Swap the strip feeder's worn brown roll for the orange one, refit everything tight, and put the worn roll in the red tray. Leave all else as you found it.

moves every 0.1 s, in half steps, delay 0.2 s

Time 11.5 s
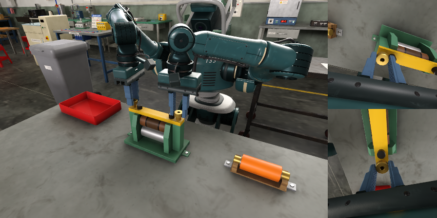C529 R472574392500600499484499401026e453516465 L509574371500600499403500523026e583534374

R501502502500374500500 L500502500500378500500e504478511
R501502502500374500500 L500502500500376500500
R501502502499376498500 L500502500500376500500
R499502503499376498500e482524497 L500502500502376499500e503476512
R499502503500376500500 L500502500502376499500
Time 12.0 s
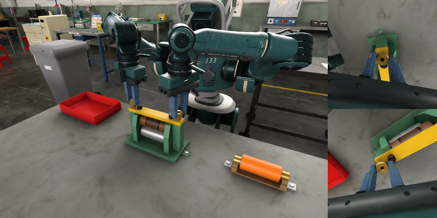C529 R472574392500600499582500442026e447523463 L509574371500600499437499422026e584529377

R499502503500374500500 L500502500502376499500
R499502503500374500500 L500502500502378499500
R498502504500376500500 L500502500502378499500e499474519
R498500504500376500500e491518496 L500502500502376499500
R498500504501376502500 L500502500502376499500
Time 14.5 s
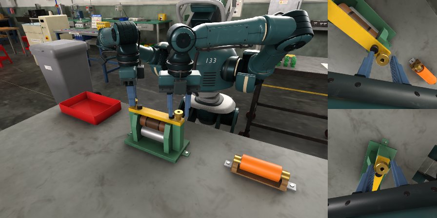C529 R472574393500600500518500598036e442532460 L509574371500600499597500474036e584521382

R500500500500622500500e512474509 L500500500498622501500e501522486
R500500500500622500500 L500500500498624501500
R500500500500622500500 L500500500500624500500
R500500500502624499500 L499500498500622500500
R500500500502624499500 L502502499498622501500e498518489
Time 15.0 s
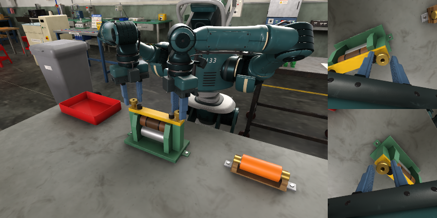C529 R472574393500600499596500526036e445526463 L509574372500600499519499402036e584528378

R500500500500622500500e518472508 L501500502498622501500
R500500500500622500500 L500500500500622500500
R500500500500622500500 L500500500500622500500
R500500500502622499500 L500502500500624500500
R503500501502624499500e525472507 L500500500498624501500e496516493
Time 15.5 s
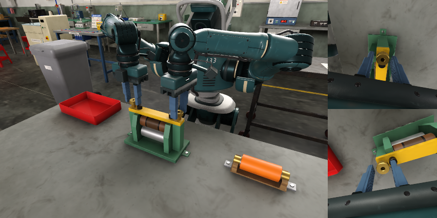C529 R472574392500600499566499425036e449520465 L509574371500600500421500439036e584533375

R500500500500624500500 L500500500498622501500
R500500500500614500464 L501500502498616501464
R500500500502572499500 L500502500499574498500
R500500500502528499500
L500500500500504500500
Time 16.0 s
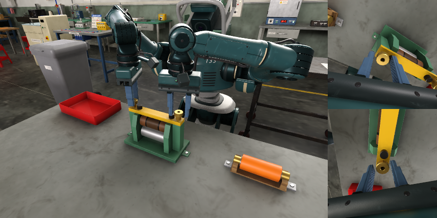C529 R472574392500600499467499406028e455514466 L509574372499600499408499540030e583538373

R501500502500492500500 L500500500500492500500
R501500502500450500500 L500500500500450500500
R501500502500404500500 L500498500500404500500e504480507
R501500502500380500500 L500498500500380500500
R501500502500376500500e478524494 L500498500500378500500
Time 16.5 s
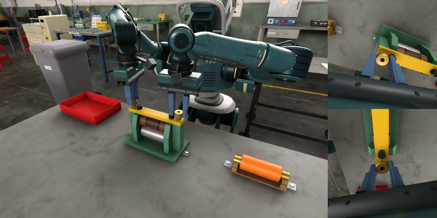C529 R472574392500600499484499401027e452516465 L509574372500600499403500522027e583536373

R501500502498374501500 L500498500502378499500
R501500502498374501500 L500498500502376499500
R499500503499374498500 L500498500502376499500e503476512
R499500503499374498500 L500498500500376500500
R499500503500374500500e485522495 L500498500502376499500
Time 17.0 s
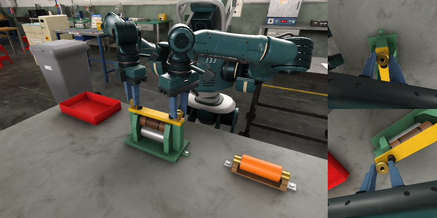C529 R472574392500600499581500442027e447523463 L509574371500600499437499422027e584531376

R499500503500374500500 L500498500502376499500
R499500503500376500500 L501498502502378499500
R499498503500376500500 L501498502502378499500e501472518
R499498503500374500500 L501498502502376499500
R498498501500374500500e493518495 L501498502502376499500
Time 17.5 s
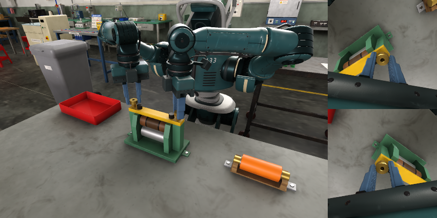C529 R473574392500600499588500547027e443529461 L509574371500600499542499409027e584525379

R497498502500374500500 L501498502503376501500
R497498502498376501500 L501498502503378501500
R497498502498376501500 L499498503503378501500e497472523
R497498502498376501500 L499498503502378499500
R498498501498376501500e495516496 L499498503502376499500
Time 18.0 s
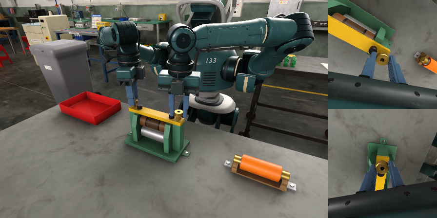C529 R473574392500600500495500600027e441535459 L509574371500600500600500498027e584518385

R498498501498378501500 L499498503502376499500
R498498501498378501500 L499498503502376499500
R498498501498384501500 L498498501502386499500
R498498501500426500500 L498498501502428499500e490480522
R498498501500472500500 L498498501502472499500
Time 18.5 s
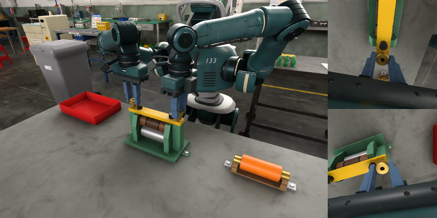C529 R473574392500600500408500539027e440540458 L509574371499600499545501589027e582512391

hold
hold
R498498501500550500510e501488506 L498498501500550500510
R498498501500600500500 L498498501500600500500
R500500500500622500500 L500500500500624500500
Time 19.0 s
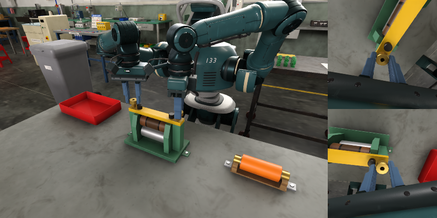C529 R473574392500600500402500521028e440539458 L509574371500600499527501596028e582511392

R502502499499624498500 L502502499500624500500
R500502500499624498500e505480509 L502502499498624501500
R500500500502624499500 L500500500498622501500
R500500500502622499500 L500500500498622501500e502524480
R500500500500622500500 L500500500500622500500
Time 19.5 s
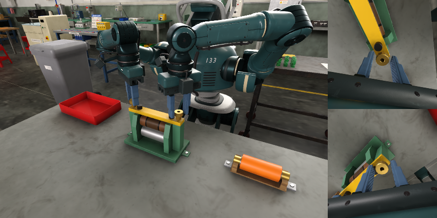C529 R472574393500600499474501597037e442534460 L509574371499600500598501519037e584519384

R500498500500622500500 L500500500499622498500
R500500500500622500500e509476508 L500500500498622501500
R500500500500624500500 L500500500498624501500
R500500500500624500500 L500500500498624501500e501520486
R502500499500622500500 L500502500500622500500
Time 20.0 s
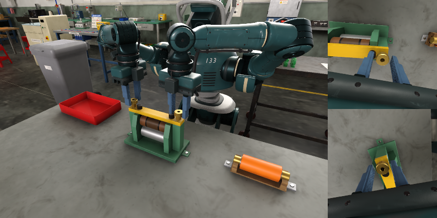C529 R472574392500600500575500566037e444529462 L509574371500600500560500420037e584526379

R500500500500622500500 L500502500500622500500
R500500500500624500500e515474510 L500500500500624500500
R500500500500624500500 L500500500498624501500
R500500500500624500500 L500500500498624501500e498516492
R500500500501622497500 L502500499500622500500
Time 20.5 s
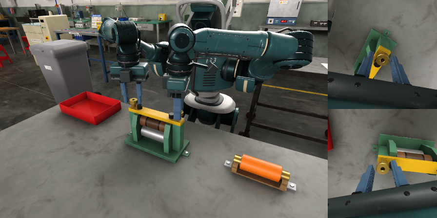C529 R472574392500600499592500461037e447523464 L509574372500600500454500411037e584532375

R501500502502622499500 L500500500500622500500
R500500500500622500500e525470507 L500500500500622500500
R500500500500624500500 L500500500498624501500
R500498500500624500500 L500500500498624501500e497514495
R500500500502622499500 L500502500500624500500
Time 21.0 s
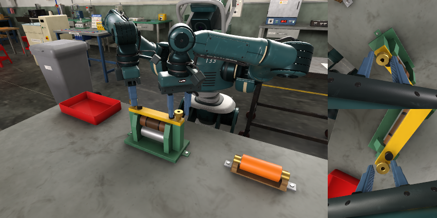C529 R472574392500600499505499400037e452516466 L509574371500600500400500502037e583537373

R500500500502614499463 L500500500499614498463
R500500500500574500500 L498500501500572500500
R500500500500528500500 L498500501500528500500
L500500500
R500500500500492500500 L500500500500492500500
